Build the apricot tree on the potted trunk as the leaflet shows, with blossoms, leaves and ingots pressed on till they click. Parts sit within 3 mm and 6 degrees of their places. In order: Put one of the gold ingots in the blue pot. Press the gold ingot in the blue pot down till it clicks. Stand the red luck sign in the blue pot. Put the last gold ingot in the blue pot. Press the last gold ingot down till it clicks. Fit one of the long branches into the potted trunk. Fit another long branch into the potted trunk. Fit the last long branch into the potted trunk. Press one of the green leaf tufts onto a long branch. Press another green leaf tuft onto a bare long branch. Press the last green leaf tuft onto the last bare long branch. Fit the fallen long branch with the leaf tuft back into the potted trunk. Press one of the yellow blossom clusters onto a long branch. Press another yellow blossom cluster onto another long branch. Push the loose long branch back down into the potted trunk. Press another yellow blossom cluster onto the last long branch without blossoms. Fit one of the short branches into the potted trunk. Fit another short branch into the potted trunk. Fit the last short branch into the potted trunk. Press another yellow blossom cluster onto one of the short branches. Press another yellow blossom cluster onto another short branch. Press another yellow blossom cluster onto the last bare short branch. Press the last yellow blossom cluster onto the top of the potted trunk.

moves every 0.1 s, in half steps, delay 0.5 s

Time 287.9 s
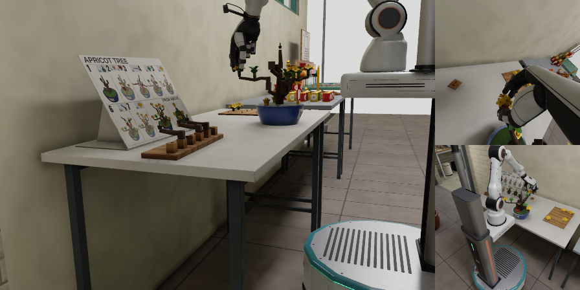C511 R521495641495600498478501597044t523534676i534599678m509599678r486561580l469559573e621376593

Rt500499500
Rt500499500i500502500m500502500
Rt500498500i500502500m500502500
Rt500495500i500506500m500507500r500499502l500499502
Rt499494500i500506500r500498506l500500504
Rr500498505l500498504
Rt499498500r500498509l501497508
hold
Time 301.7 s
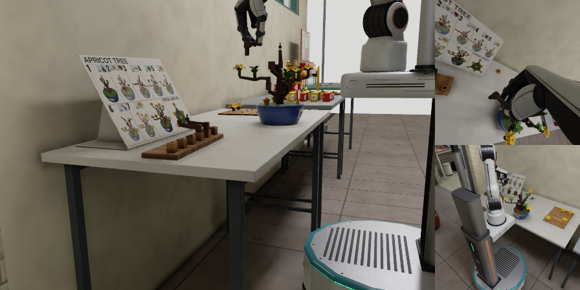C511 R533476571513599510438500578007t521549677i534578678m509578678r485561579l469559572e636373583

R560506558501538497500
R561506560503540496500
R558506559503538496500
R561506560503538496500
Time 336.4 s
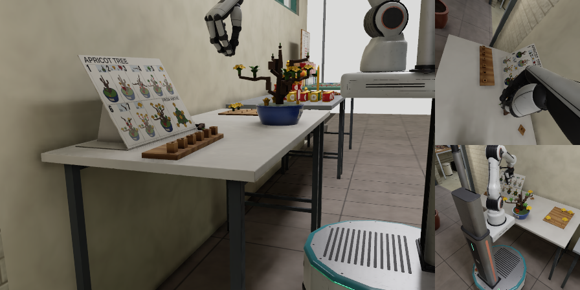C511 R508483576510599510414514452000t522559676i534573678m509573678r486559586l470557578e623375589

R478514506500534512500
R480522514501532511500
R483528519500530509500
R483534523500528509500
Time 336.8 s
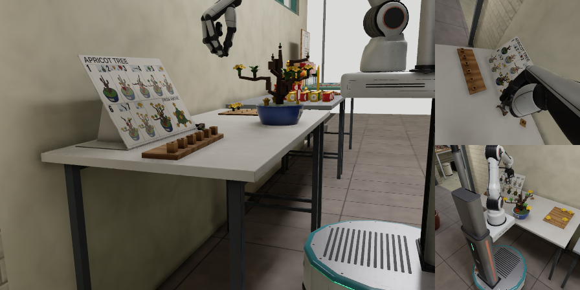C511 R502484572506600504403507478000t522559676i534573678m509573678r486559586l470557578e623375587

R483538528502528508500
R484540529503526510500
R485542531503524510500
R485548534502524508500
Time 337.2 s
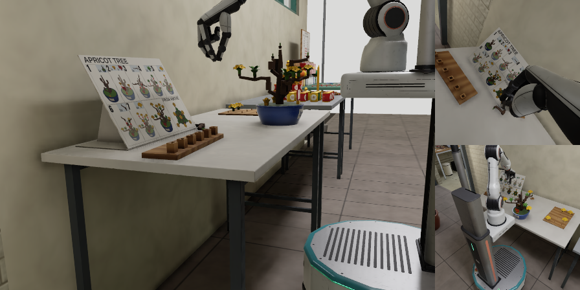C511 R496489574501600502400501503000t522559676i534573678m509573678r486559586l470557578e620376586

R482552538502526508500
R482560545505530509500
R481570552506534510500
R479576556506534510500
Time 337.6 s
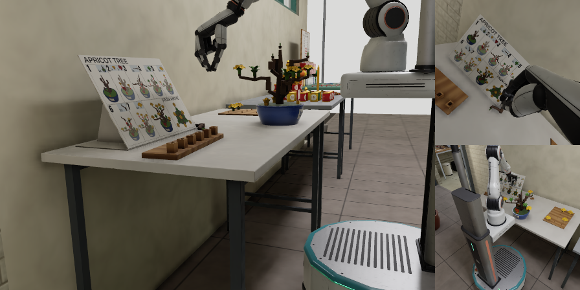C511 R492498580496600503403495523000t522559676i534573678m509573678r486559586l470557578e614378585

R481584559506536510500
R483582555506534510500
R488572548508530509500
R494554538507524508500
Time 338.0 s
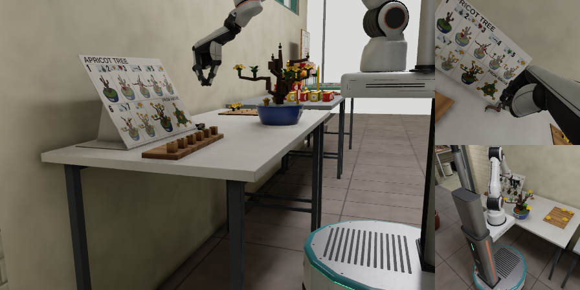C511 R487512589492600505411490544000t522559676i534573678m509573678r486559586l470557578e602384584

R499536526505516504500
R503516514504508503500
R503504505
hold
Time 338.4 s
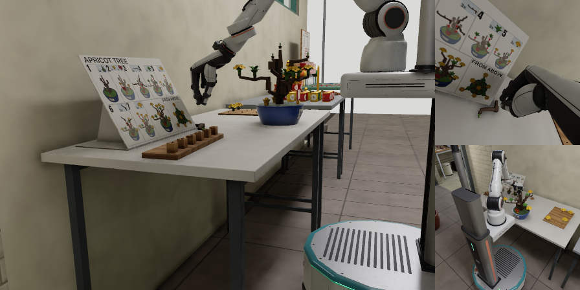C511 R483530601488599510425484564000t522559676i534573678m509573678r486559586l470557578e587395583

hold
R502508499
R501520497
R501526497
